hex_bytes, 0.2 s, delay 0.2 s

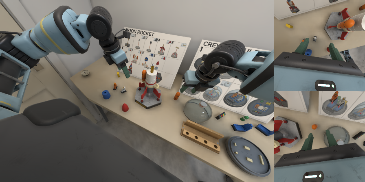R 249 334 294, 2 97 26, 100 0 -9, 44. L -66 277 371, 22 97 15, 56 0 -83, 68. Base. Camera 443, 0 75 66, 100 0 0

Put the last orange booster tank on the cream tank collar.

80F7D38468048047F599E7977868278797FF62661C800800800
